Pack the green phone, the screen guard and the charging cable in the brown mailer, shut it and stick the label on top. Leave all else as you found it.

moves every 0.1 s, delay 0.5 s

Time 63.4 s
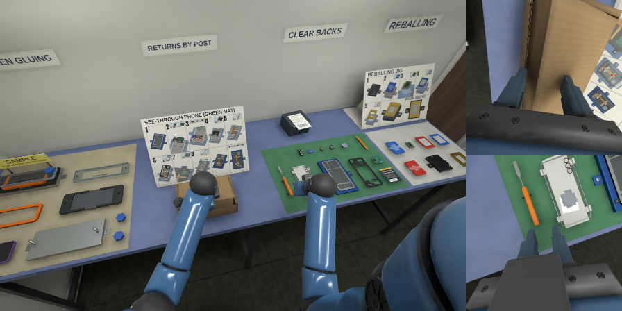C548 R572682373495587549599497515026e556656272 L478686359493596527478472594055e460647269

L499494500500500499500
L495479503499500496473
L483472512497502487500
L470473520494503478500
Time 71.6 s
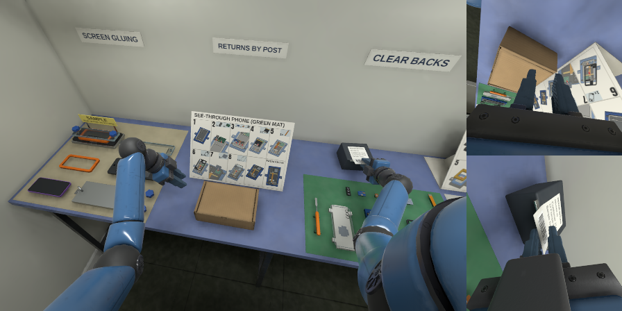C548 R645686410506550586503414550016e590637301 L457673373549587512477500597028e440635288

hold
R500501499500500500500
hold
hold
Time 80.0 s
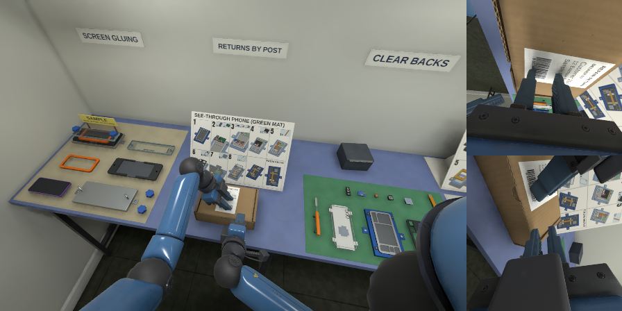C548 R511681341515550585509413549014e570654249 L500688359550586496518495598028e457640282

L476488516
L487494508499500501500
L497497502
hold
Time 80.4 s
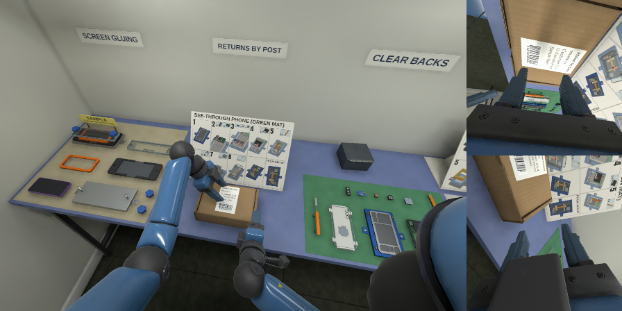C548 R524672334515550585509414549059e582649240 L489674367549587494518497598060e452632293

hold
hold
hold
hold
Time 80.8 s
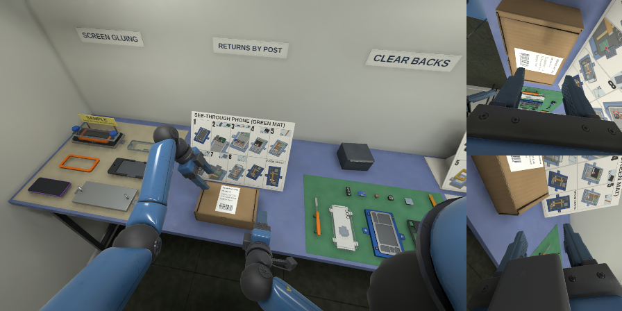C548 R526671333515550585509414549060e584649239 L481669372549587491518500598060e450627297

hold
hold
hold
hold
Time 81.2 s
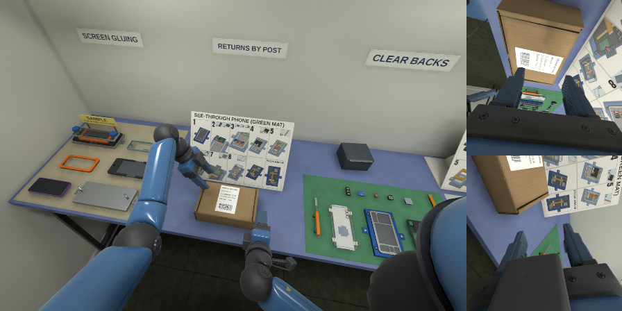C548 R526671333515550585509413549060e583649240 L481669372549587491518500598060e450627298

hold
hold
hold
hold
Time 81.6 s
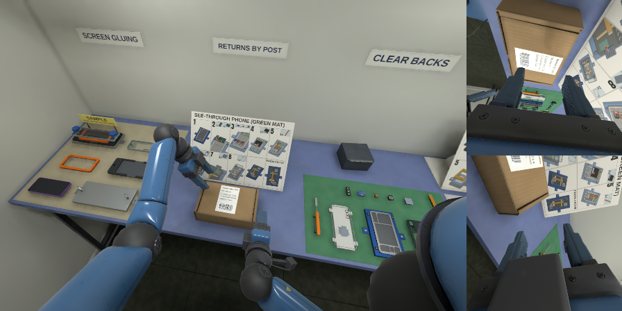C548 R526671333515550585509413549060e583649239 L481669372549587491518500598060e450627298

hold
hold
hold
hold
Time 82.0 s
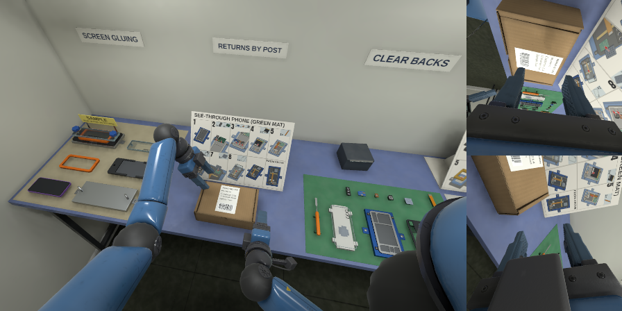C548 R526671333515550585509413549060e583649239 L481669372549587491518500598060e450627298

hold
hold
hold
hold
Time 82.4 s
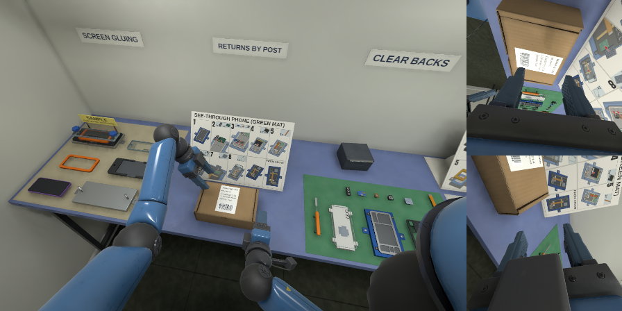C548 R526671333515550585509413549060e583649239 L481669372549587491518500598060e450627298

done
